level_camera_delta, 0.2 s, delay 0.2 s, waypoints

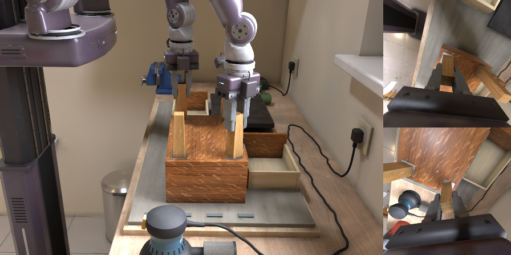R 108 352 857, -1 100 -1, 81 1 58, 28. L -28 354 1107, 0 100 0, 98 0 19, 28. Base. Camera 589, 0 39 92, 100 -1 0

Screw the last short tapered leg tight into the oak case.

R501499499500607499490 L499500499499607500472 B500500500
